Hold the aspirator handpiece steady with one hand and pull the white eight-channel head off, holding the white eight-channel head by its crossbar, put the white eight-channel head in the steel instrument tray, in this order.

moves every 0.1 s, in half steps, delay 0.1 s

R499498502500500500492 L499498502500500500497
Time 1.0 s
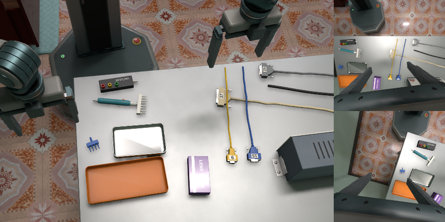C562 R434708348500600500595500530128e359652388 L554691393500600500595500530128e589635470

R505500510501508498500 L487502502500508500500
R513504523503522497488 L466508501500522500495
R523510539506538496500 L441518499500538500500
R531516553508552494487 L423526497500552500495
R537520561508560494500 L412532498500560500500
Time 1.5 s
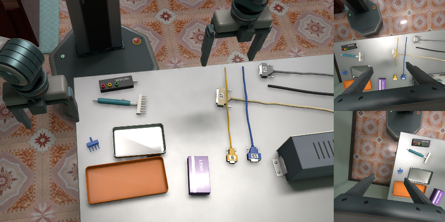C562 R438710354502600502599497510095e359654388 L545694393500600500599500510115e586637466

R538522563509562492488 L408534497500564500494e469516454
R540522564509564492500 L408536497500564500500e467516453
R538524563511564491487 L408540497499564502495e465520453
R538528561511564491500 L410544499499564502500e463524452
R539530560509564492488 L412548498499564502495
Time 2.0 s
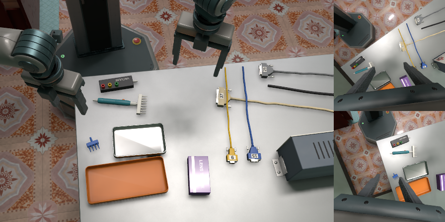C562 R447716367510599506592493461070e359658388 L525703391500600500592500461104e579640456

R537530559509564492500 L414550499500564500500
R537532559509564492488 L417552497499564502494
R536536556511564491500 L420558499499564502500
R537540554511564491487e500522500 L425562498499564502495
R535544552511564491500e502526501 L429568499500564500500e473528472
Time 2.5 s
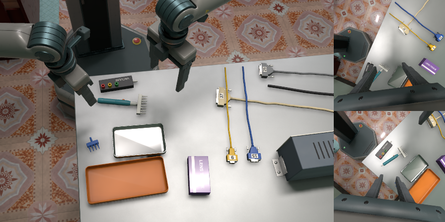C562 R455724380519598506561493421033e358663388 L506716390500600500562500421088e571648446

R533546547509564492500 L433572499498564499500e458542461
R530550544509564492500 L439576499498564499500e460550463
R527554541509564492500 L446582499500564500500e461562466
R523554533509560492500 L456580498499560502500e468552475
R517552525509554492500 L468574500499554502500e477550482
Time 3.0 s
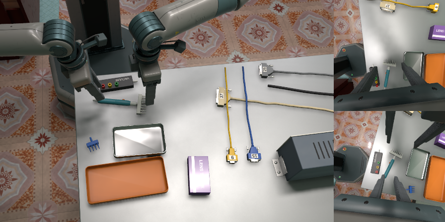C562 R462736389527596501516497401033e359670388 L493733389500600501516501401088e562658438

R511542516506542494500 L478558501499542502500e485538489
R507530511504530495500e501522503 L487540502497528501500e490530492
R504518508501518498500e499520502 L493524502498516499500
L497512503500508500500
L499504502500504500500
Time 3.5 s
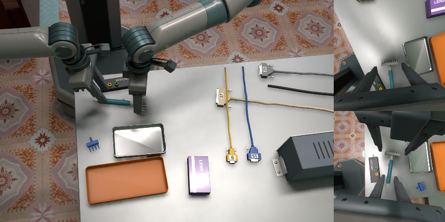C562 R463743391529596498494500400033e359676388 L490743389500600500494500400088e560664436

hold
R501500503500500500500
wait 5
R499496502 L501498504
R501496504 L501496504
hold
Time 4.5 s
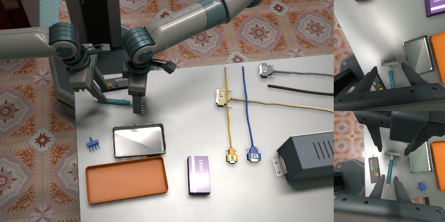C562 R463743391529596498494500400033e359676388 L490743389500600500494500400088e560664437

hold
hold
R501516503 L501516503
R502534501 L502534501
R501546503503502499500 L502548501500502500500
R502546501 L500548500
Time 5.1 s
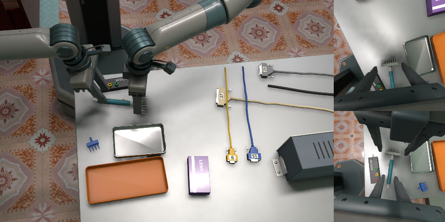C562 R464746391529596498494500400033e359679389 L490746389500600500494500400088e560667437

R499536502 L499538502
R501526503 L499524502
R501514503 L501514503
hold
L501502503
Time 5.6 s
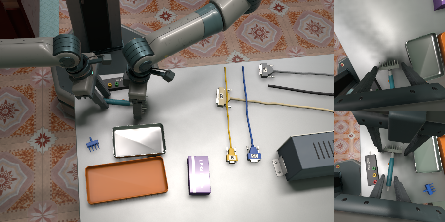C562 R464753391530595499493501400033e359683389 L490754389500600500493500400088e559671436

hold
R499498502498500499467
hold
hold
hold
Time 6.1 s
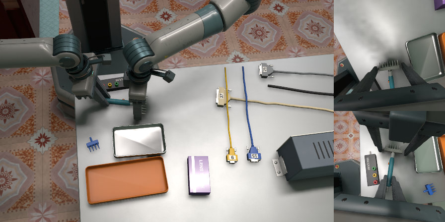C562 R464754391530595498493500400016e359683389 L490754389500600500493500400088e559671437

L499498502500500500460
L499498502500500500460
L499498502500500500460
L501498503498500499490
L501498503498500499490
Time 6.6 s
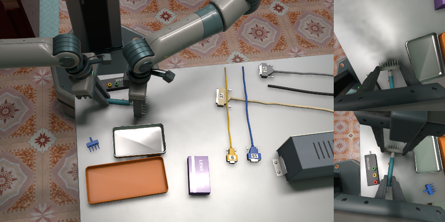C562 R464754391530595498493500400016e359683389 L490754389500600500493500400071e559671436

L501498503500500500490
hold
hold
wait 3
L506498502
L515498501
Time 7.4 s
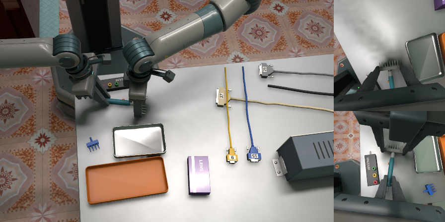C562 R464754391530595498493500400016e359683389 L490754389500600500493500400071e559671437

L523498501
L532500500
L539500498
L547500499
R485500501501500504500 L554502497
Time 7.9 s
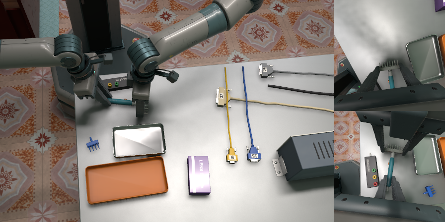C562 R466753391532595498493500400017e360683389 L493753389497600500492500400071e563671439

L554500497
L528484499
L521470501e514478509
L513454500
L508446501
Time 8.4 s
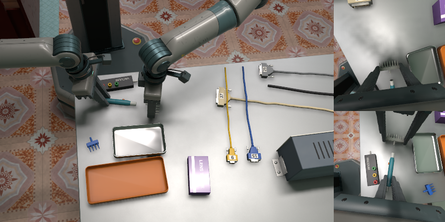C562 R464753391530595498493500400016e359683389 L502751388500600500493500400071e567668442

L504452501
L501462503
hold
L501490503
hold
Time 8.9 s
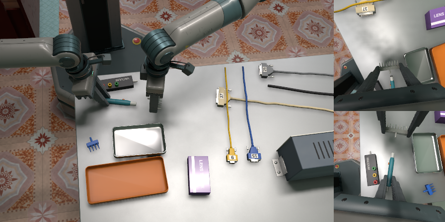C562 R464753391530595498493500400016e359683389 L502743389500600500493500400071e567664442

hold
R499500502500500500516 L496490488500512500500
R499496502 L489482475500526500500
R497476503 L481476456500542500500
R491452501 L476478446498552499500
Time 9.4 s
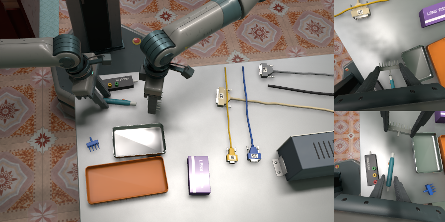C562 R464753391530595498493500400032e359682389 L501740384500600501479501402071e564663440

R476428502 L474482439497558501500
R459414503 L474488434497560501500e444498465
R441414506 L474496432497560501500e441502463
R424424506 L474504432498560499500e434506463
R413438507e418456530 L473514436498560499500
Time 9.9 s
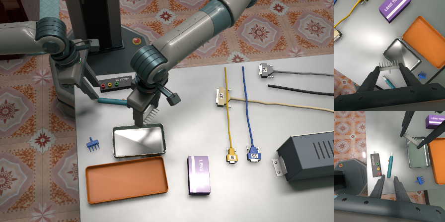C562 R454736391530595498493500400032e348673391 L495739369500600501438500422071e552662432

R405446506 L474522439498560499500
R401454507 L479528449497554501500
R400462509 L486532461496546501500
R411472508 L493528477496534501500
R430480508 L497522489498524499500
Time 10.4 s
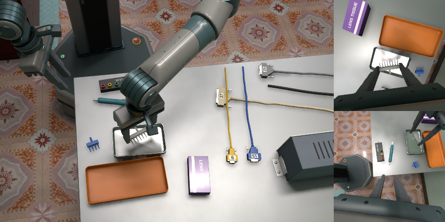C562 R432726392531595498493500400032e327666402 L491745358500600500413500452071e541667427

R456488504 L501512496
hold
hold
hold
hold
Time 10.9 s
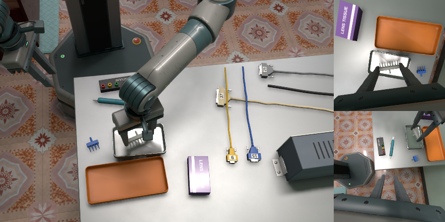C562 R426725393530595498493500400032e322665406 L491747357500600500410500456071e540669427

hold
L499512502
L499526502
L501534503
L501530503
L501520503
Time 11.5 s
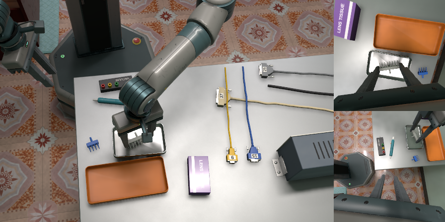C562 R426725392530595498493500400032e322665406 L491751357500600500410500456071e539672427

L501510503
hold
hold
hold
L501498503500500500514
hold
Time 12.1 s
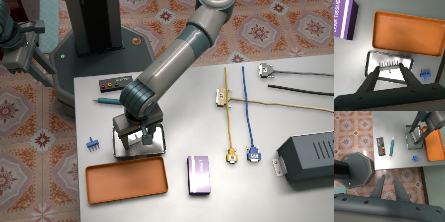C562 R426725393530595498493500400032e322665406 L491754357500600500410500456071e539673427

hold
hold
L501496504
L501480504e498488499
L501460503e497474497
L502426501e501458498
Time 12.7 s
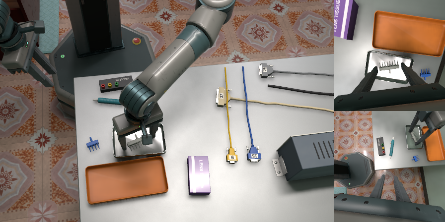C562 R426725392530595498493500400032e322665406 L491752357500600500410500456085e539671427

L501400503e503444499
L501386503
L501386503
L501408503
L501432503
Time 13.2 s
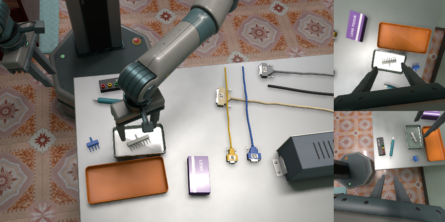C562 R426725393530595498493500400032e322665406 L491730357500600500410500456085e540658427

L501460503
hold
hold
hold
hold
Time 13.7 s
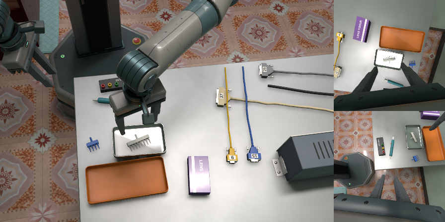C562 R426725392530595498493500400032e322665406 L491724357500600500410500456085e540655427

hold
hold
hold
hold
hold
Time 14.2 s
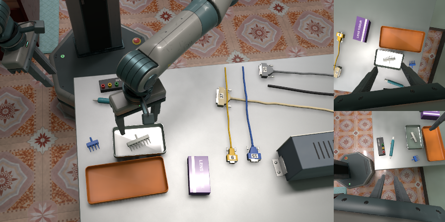C562 R426725393530595498493500400032e322665406 L491724357500600500410500456085e540655427

hold
hold
hold
hold
hold
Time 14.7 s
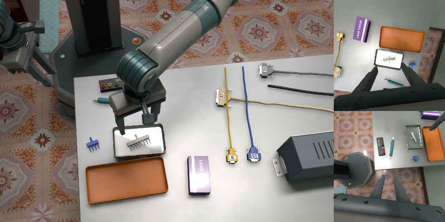C562 R426725393530595498493500400032e322665406 L491724357500600500410500456085e540655427

done
